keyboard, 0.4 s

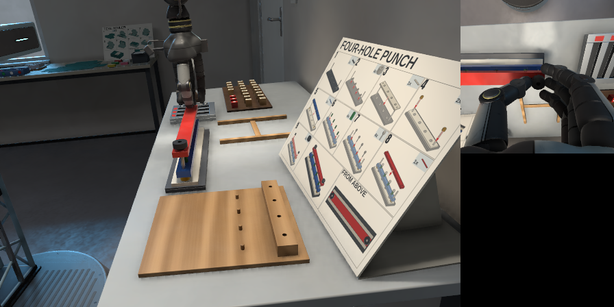R -132 243 956, 0 100 0, 3 0 100, 23, tips 0 -22 175, 30 15 177, 0 24 178, -30 16 176. Base. Camera 360, -3 40 91, 100 8 0

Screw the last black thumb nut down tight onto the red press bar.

> a1 e46 x15 index 0 -1 0 ring 0 -1 0
